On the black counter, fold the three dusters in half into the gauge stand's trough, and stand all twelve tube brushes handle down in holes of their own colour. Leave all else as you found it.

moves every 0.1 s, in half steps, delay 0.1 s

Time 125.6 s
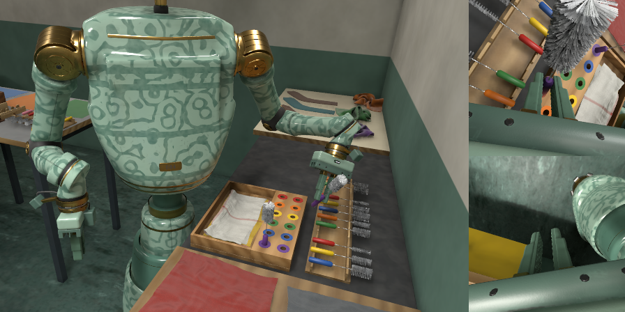C525 R413655420502599486482514597015e369613485 L567634461471582451405468502013e541602545

L453498446474520491500e456536466
L451498447475522491500e456532464
L451498449475520491500e456528464
L451496451475520491500e456526466
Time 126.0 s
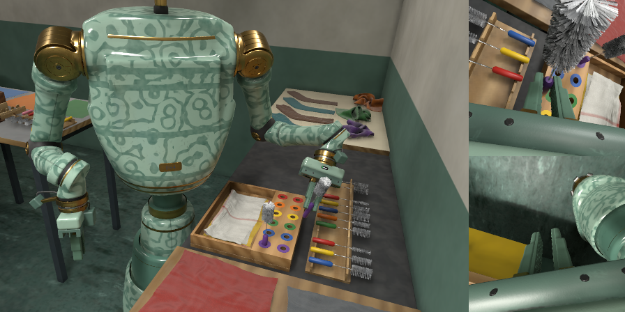C525 R413655420502599486482514597015e369613485 L559634451469576442405476519013e532610538

L453498452475520491500e458522466
L457498454477518491500e462518468
L460498460480516493500e464514470
L466500466484514493500e469512474
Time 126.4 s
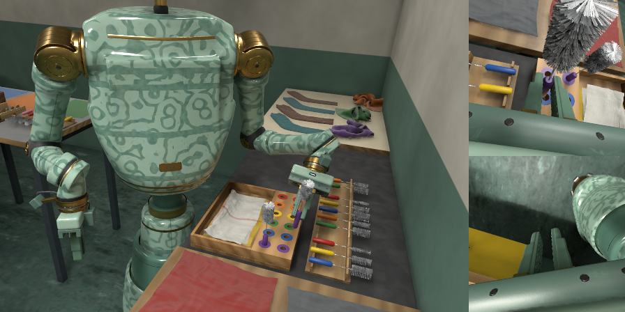C525 R413655420502599486482514597015e369613485 L548633439465566434408489538013e523615531

L470500472486512495500e473510477
L477502477488510497500
L481508483490508497500
L487516487492506496500
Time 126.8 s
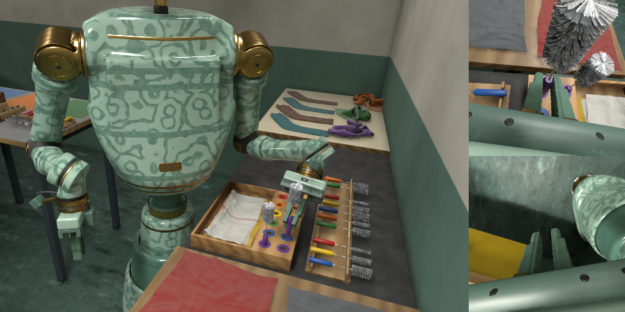C525 R413655420502599486482514597015e369613485 L542634433461560430411497546013e517617526

L489524491494504498500
L492522492496502498500
L496516496498502498500
L498508500
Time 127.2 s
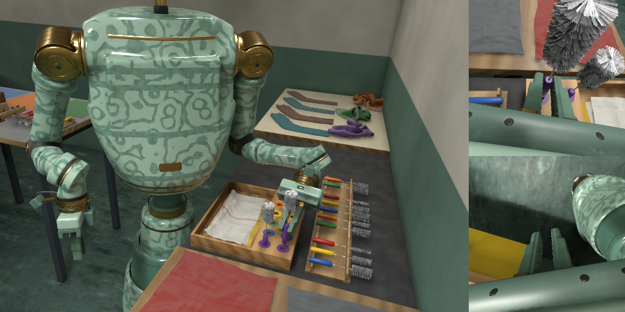C525 R413655420502599486482514597015e369613485 L540638431460558429413500549013e513618523

hold
hold
hold
L500502500
L500506500
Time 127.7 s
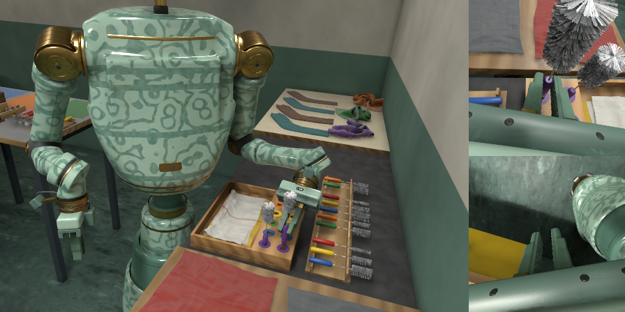C525 R413655420502599486482514597015e369613485 L540639431460558429413500549013e513618523

L500510500
L500512500500500502500
L502514500
L502516500
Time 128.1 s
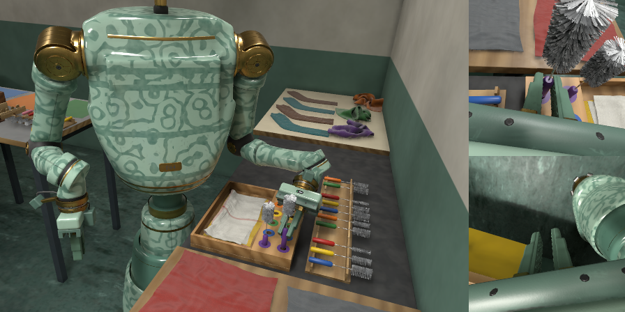C525 R413655420502599486482514597015e369613485 L540641431459558429413500549013e512618523

L500518500e487502491
L498518502
L498520502
L500520500
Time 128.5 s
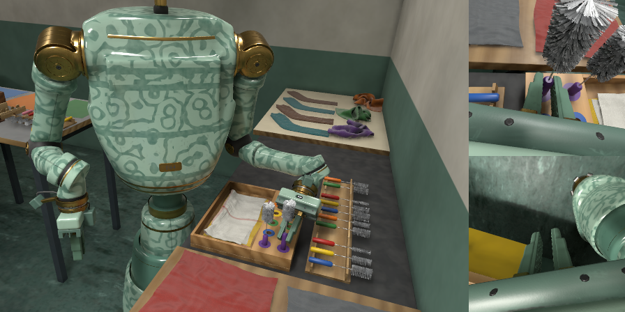C525 R413655420502599486482514597015e369613485 L540645431459557429413500549013e510618521

L502516500
L502510500
L500506500
hold
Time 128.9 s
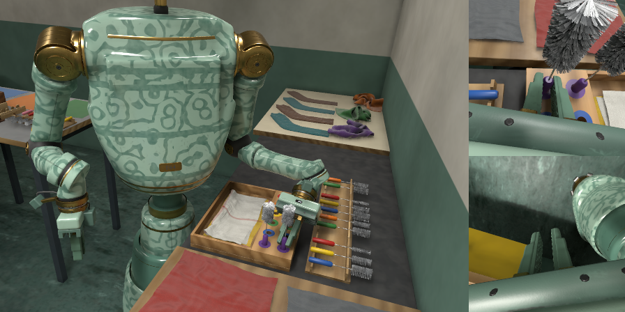C525 R413655420502599486482514597015e369613485 L540648431459558429413500550013e510618521

hold
hold
L500498502500500500513
hold
L500500500
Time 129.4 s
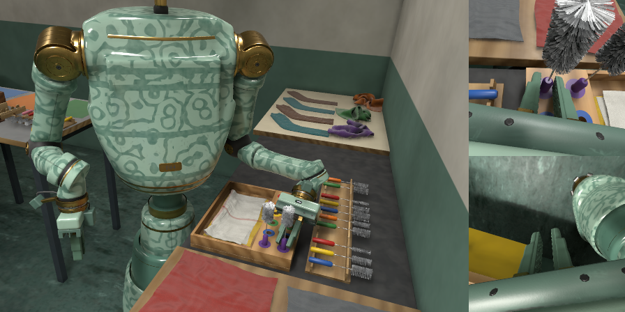C525 R413655420502599486482514597015e369613485 L540649431459558429413500549026e510618521

hold
hold
hold
hold
